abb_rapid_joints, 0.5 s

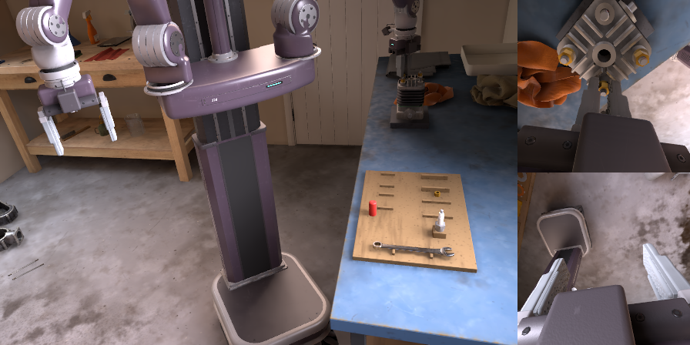R joints 42 3 22 109 0 46 -42, 300 -405 366, 0 0 -100, 0 -100 0, 94. L joints 102 46 23 77 0 34 -105, -36 633 172, 0 0 -100, -6 -100 0, 14. Torso joints 862. Base. Camera 1156 -324 706, -82 26 -51, 37 92 -13
T_ROB_R: MoveAbsJ [42.1,2.7,22.5,109.0,0.0,45.9,-42.1], vmax, fine, tool0;
T_ROB_R: g_MoveTo 94.0;
T_ROB_L: MoveAbsJ [102.0,45.8,22.9,77.5,-0.2,33.8,-105.2], vmax, fine, tool0;
T_ROB_L: g_MoveTo 13.8;
Set_torso [861.9];
Set_base [0.0,0.0,0.0];

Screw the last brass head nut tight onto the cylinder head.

T_ROB_L: MoveAbsJ [102.0,45.6,22.9,77.5,-0.2,34.0,-105.2], vmax, fine, tool0;
T_ROB_L: g_MoveTo 28.8;
Set_base [0.0,0.1,0.0];
